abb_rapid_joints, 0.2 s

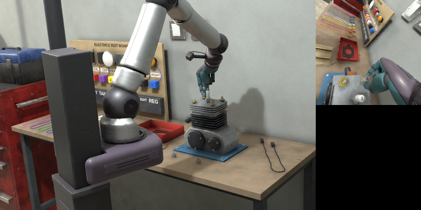R joints -3 30 11 93 38 46 -87, 534 205 1019, -1 -1 -100, 27 96 -1, 4, tips 14 32 125, 16 59 125, 6 44 71, -10 41 63, -21 40 57. Torso joints 696. Base. Camera -523 -1169 1451, 50 82 -26, 84 -54 -7
MoveAbsJ [-3.0,29.9,11.3,93.0,38.1,46.3,-86.6], vmax, fine, tool0;
g_MoveTo 4.1;
Set_thumb [13.6,32.3,124.5];
Set_index [15.7,59.3,125.2];
Set_middle [5.9,43.5,71.4];
Set_ring [-9.7,40.6,63.1];
Set_little [-21.0,39.6,56.5];
Set_torso [695.6];
Set_base [0.0,0.0,0.0];

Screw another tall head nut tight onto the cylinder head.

MoveAbsJ [-15.6,22.3,1.3,104.1,37.1,23.8,-55.3], vmax, fine, tool0;
g_MoveTo 0.0;
Set_thumb [16.6,42.2,121.5];
Set_index [16.7,53.3,123.2];
Set_middle [5.9,43.7,69.3];
Set_ring [-9.7,40.6,60.1];
Set_little [-21.0,39.6,54.5];
Set_base [-0.1,0.1,0.0];
